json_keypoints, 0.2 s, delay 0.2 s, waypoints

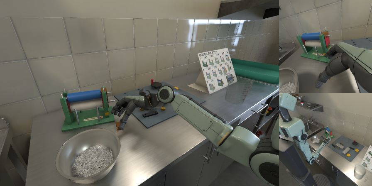R 607 34 62, 36 63 -68, 88 -47 3, 99, tips 19 -4 149, 27 113 150, 5 115 150, -16 111 145. Base. Camera 209 378 448, 55 -71 -45, -79 -61 -2
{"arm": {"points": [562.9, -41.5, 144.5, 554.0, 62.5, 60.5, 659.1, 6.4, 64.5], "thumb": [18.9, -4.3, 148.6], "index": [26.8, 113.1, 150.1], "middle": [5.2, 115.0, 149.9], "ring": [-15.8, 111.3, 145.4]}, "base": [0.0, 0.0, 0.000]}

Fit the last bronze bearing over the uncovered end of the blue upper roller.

{"arm": {"points": [589.7, -14.6, 160.9, 558.8, 51.6, 54.7, 651.7, 40.5, 62.3], "thumb": [19.9, 6.1, 148.6], "index": [26.8, 95.4, 150.0], "middle": [5.3, 96.9, 149.9], "ring": [-15.8, 93.3, 145.4]}}
